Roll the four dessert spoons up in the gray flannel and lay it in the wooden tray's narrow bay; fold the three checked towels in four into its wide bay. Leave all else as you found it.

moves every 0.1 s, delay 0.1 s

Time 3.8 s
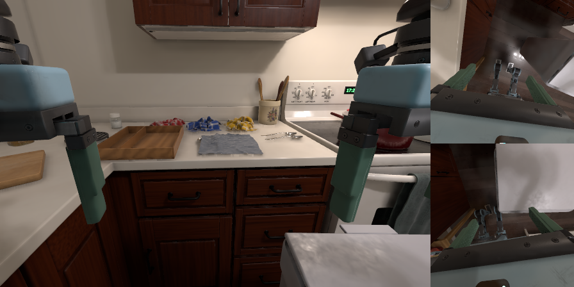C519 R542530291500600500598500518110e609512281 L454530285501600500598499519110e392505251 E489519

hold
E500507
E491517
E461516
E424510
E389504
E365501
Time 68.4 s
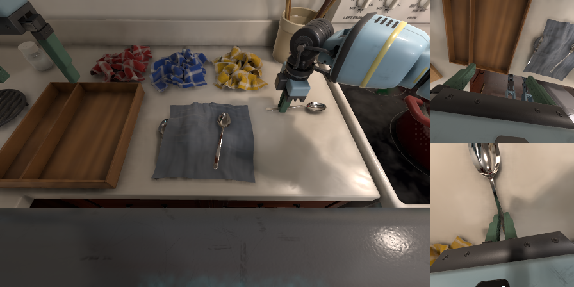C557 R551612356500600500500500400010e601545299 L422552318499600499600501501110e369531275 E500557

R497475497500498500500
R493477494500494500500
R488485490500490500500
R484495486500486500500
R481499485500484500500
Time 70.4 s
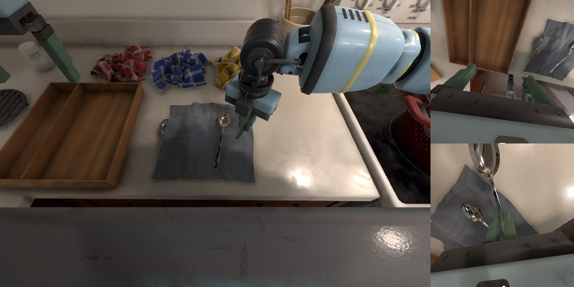C557 R517600329500600500584500446010e590540304 L422553318499600499600501501110e369531276 E500557

R481499484500484500500
R481500485500485500500
R479506485500486500500
R479512485500487500500e481503505
R482515488500490500500
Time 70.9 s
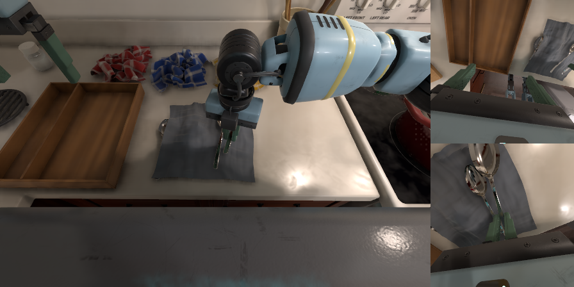C557 R505602319500600500597500475010e580541307 L422553318499600499600501501110e369531276 E500557

R485513491500494500500
R492508495500497500500
hold
hold
hold
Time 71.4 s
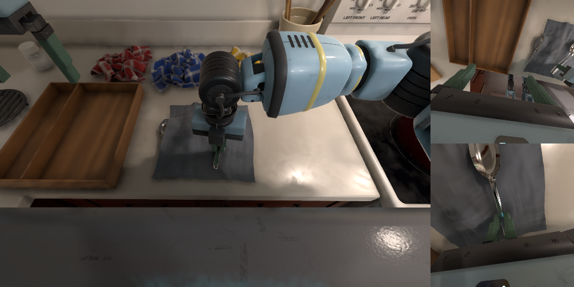C557 R499607316500600500599500484010e576543308 L422552318499600499600501501110e369531275 E500557

hold
R500501500
R500503500
R500505500
R500505500
R500505501
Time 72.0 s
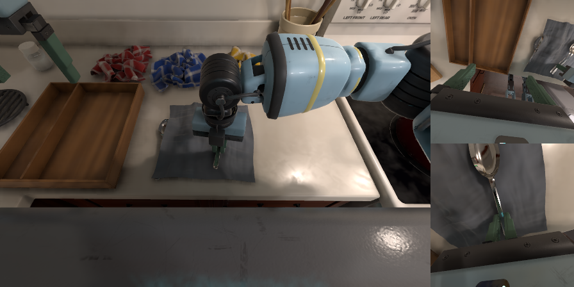C557 R500608316500600500599500484010e576544308 L422552318499600499600501501110e369531276 E500557

R500504501
hold
hold
hold
R500500499500500500512
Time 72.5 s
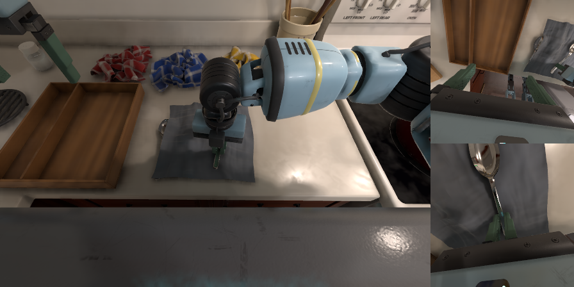C557 R500609316500600500599500484010e576544308 L422552318499600499600501501110e369531276 E500557

hold
R500500500
hold
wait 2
R500497500
R501493500500500500506
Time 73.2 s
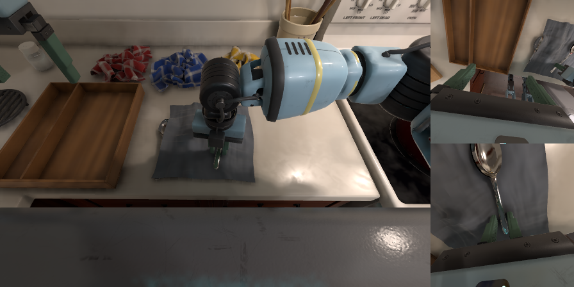C557 R500609316500600500599500484022e576544308 L422552318499600499600501501110e369531276 E500557

R501488500
R501486500500500500507
R502488500
R502492500
R500495500
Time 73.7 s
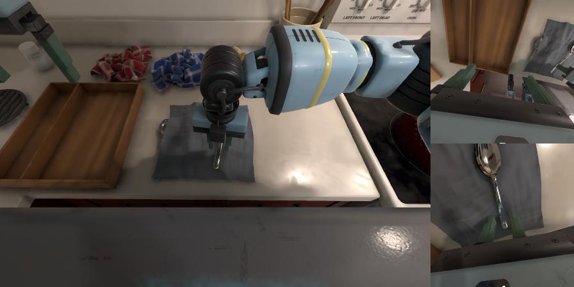C557 R500603316500600500599500484030e577541308 L422552318499600499600501501110e369531276 E500557

hold
R500500500
hold
R500500500500500500504
R502500501500503500500
R504500502500507500510
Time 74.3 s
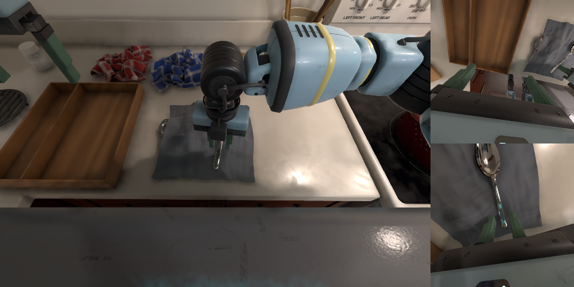C557 R500602316500600500599500484032e577541308 L422552318499600499600501501110e369531276 E500557

R507500503500511500500
R509499504500514500508
R509499505500516500500
R509499504500516500508
R509499504500516500500
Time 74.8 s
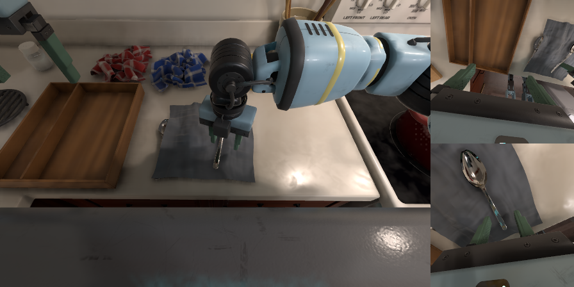C557 R504602318500600500593500462050e580541307 L422552318499600499600501501110e369531276 E500557

R509500504500516500508
R509500504500516500500
R509499505500516500509
R509499505500515500500
R509499504500515500508
